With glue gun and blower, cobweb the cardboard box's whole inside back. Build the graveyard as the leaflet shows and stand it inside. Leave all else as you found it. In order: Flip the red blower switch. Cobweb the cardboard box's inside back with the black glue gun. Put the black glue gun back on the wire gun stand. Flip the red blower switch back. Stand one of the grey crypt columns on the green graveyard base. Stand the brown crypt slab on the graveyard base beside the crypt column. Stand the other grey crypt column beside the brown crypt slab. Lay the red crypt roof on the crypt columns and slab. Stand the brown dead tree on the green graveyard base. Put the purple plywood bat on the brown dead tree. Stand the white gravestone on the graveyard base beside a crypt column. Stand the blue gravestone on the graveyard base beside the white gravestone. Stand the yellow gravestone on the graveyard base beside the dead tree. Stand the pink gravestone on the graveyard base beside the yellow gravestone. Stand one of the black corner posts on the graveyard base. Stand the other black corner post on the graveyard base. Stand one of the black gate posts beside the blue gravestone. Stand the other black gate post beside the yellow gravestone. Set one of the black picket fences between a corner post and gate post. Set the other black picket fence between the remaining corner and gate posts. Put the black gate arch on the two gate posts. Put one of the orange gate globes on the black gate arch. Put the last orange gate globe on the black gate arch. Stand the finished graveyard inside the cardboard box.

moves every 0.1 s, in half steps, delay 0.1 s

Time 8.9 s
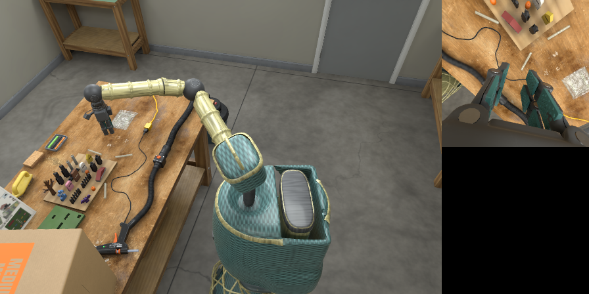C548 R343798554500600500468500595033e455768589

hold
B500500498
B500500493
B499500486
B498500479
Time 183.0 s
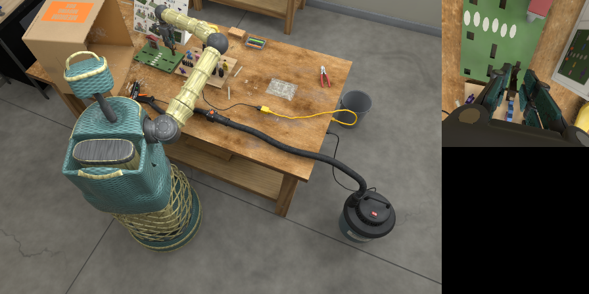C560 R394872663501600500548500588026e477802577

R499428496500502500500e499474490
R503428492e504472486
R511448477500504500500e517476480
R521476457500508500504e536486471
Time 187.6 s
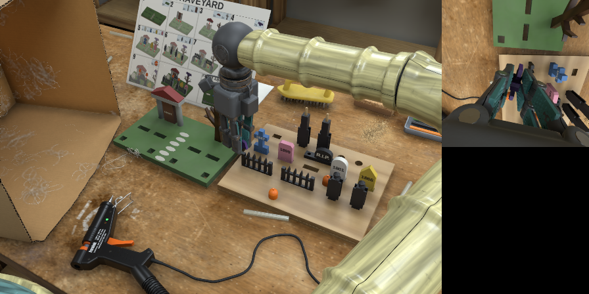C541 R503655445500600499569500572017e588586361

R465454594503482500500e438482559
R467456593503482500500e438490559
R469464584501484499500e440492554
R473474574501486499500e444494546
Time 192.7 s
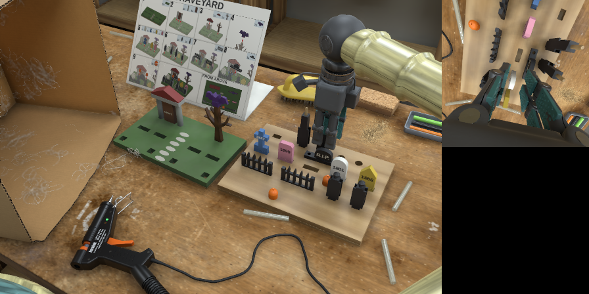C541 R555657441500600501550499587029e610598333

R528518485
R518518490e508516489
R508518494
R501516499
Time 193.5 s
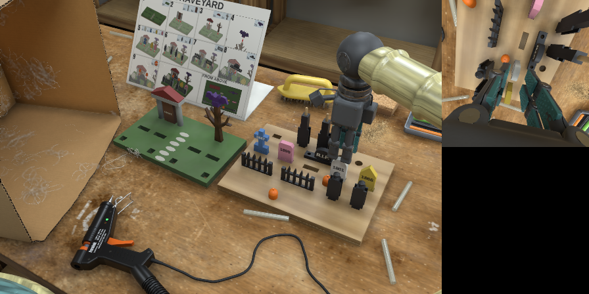C541 R562663437500600501550500587029e613602327

hold
hold
R497498500
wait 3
R497504500
R497512500
R499524501499500499500
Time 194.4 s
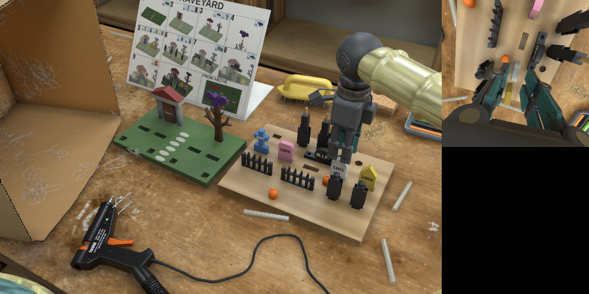C541 R562664437500600501550500587029e613602327

R499530501
R499532501
R499532499
R499526499
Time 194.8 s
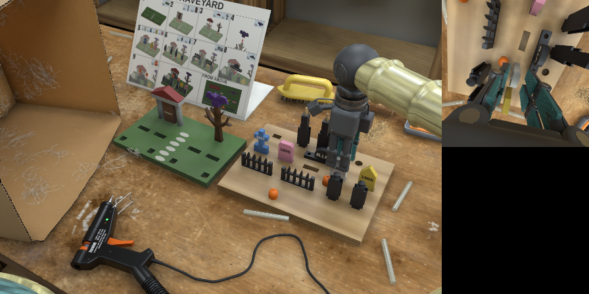C541 R562671437500600500550500587029e612603329

R499518499
hold
hold
R499498499500500500477
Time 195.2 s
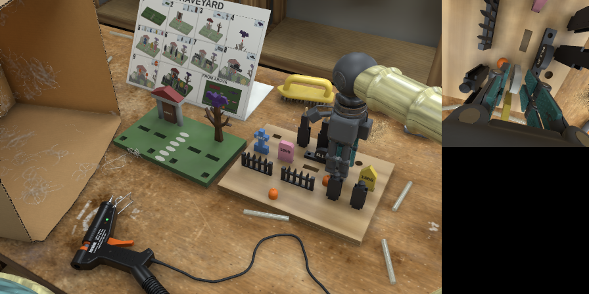C541 R562674437500600500550500587029e612604329

hold
hold
hold
hold
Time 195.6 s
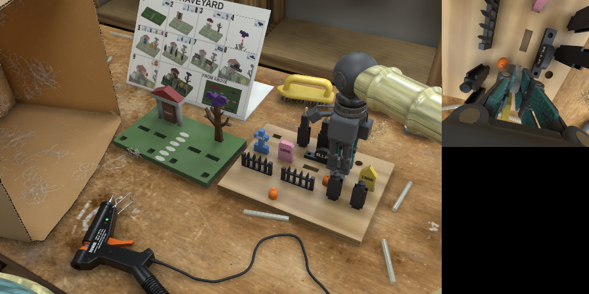C541 R562674437500600500550500587011e612604329

hold
R499490501e501506499
R499476501
R499458499
R497438500
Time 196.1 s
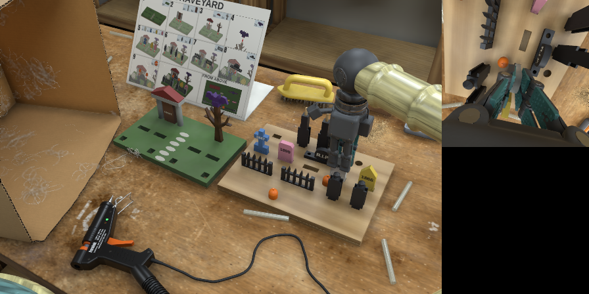C541 R562669437500600500550500587011e613603328

R497424500
R499414501e497478497
R499412501
R497414500
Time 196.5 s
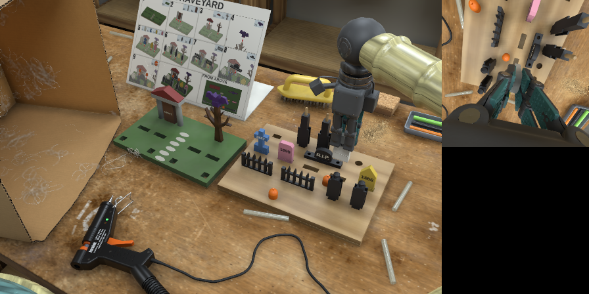C541 R562654437500600500550500587011e612600328

R492418503
R482424507
R462442514e482476527
R441460524e475478540
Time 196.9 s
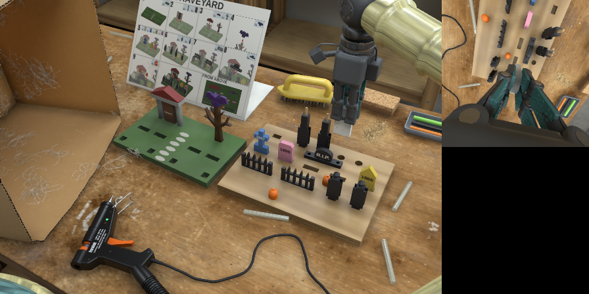C541 R558636439500600500550500587011e609592331

R420478534500502500500e467476554
R405488539e459470563
R398494540e455472567
R396496542e451476569
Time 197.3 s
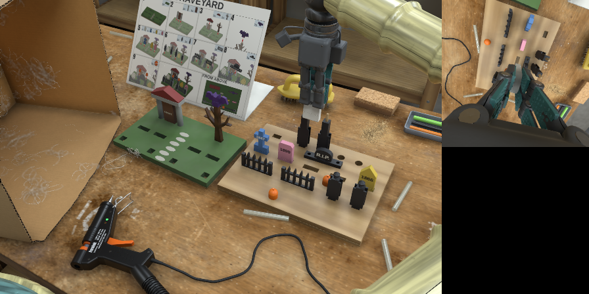C541 R542633446501600500551500586011e603587340

R396496542500502500500e448478569
R399494542e445478566
R399494542501502501500e442478564
R398494540e438482565
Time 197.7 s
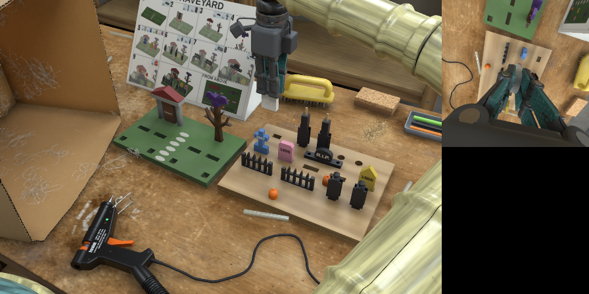C541 R520632455501600499552500586011e591582355

R398494540e435486565
R399496542500502500500e431486564
R399496542e428486561
R398494540e424486560
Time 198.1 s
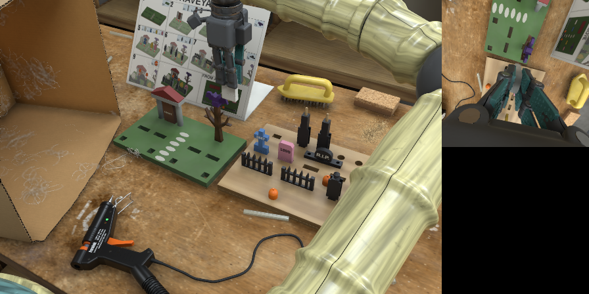C541 R496631465501600499553501585011e572577373

R398494540503502500500e421488557
R399494542e418492554
R399494542e415494551
R399496542500502500500e412496549
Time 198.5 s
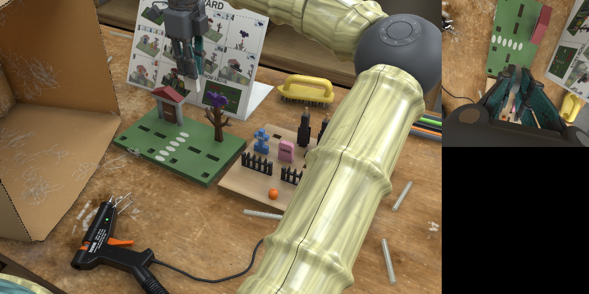C541 R473630474501600499554500584011e554575385

R405496539e415496543
R410496536e419500539
R423496531e429502531
R433496527e437504525
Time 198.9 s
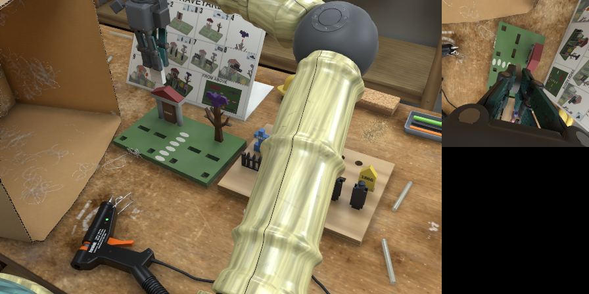C541 R454629481501600499554500584011e536575394

R443496522e445504520
R451502519e452504515
R465512514e469510512
R478522509
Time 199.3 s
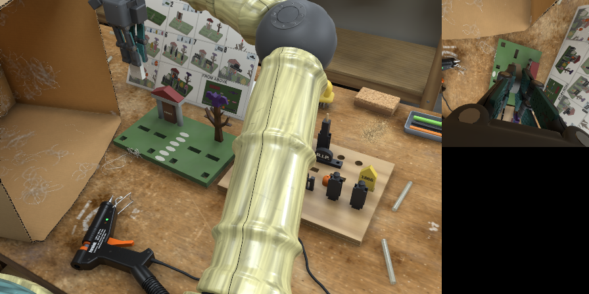C541 R443630486501600499554500584011e525577398

R489534506
R494544503
R497552500
R499556499e510528507
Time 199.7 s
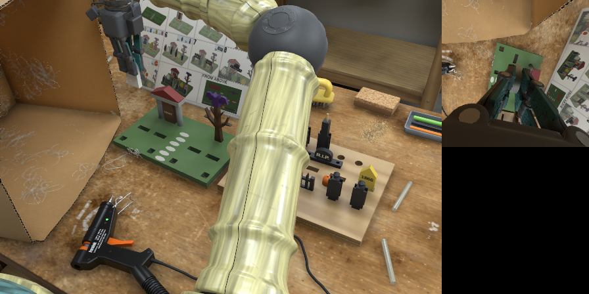C541 R442639486501600499554500584011e524580399

R500558500e509530508
R500558500e511530505
R500556500
R500556497
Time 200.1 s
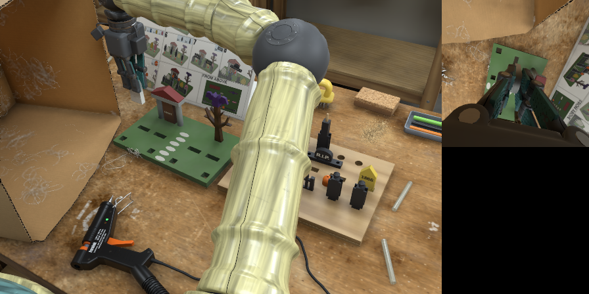C541 R442650487501600499554500584011e525585401

R500556497
R499556499e506528506
R500550500e506528506
R500542500e504522504
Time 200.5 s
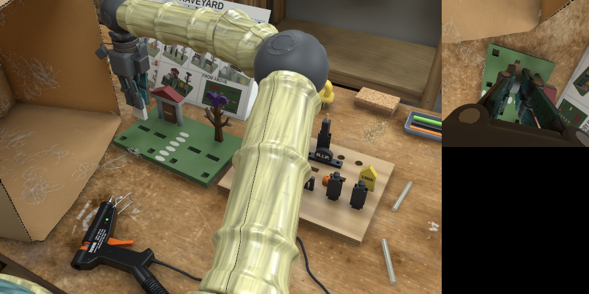C541 R442662486501600499554500584011e526590402

R500530500
R499518499
R500508500
hold
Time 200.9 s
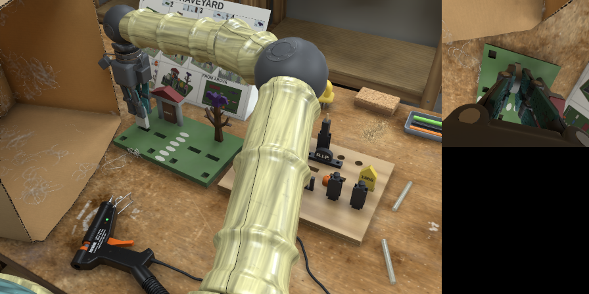C541 R442668486501600499554500584011e526594403

hold
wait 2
R500502500501502501500
R500506500
R500510500
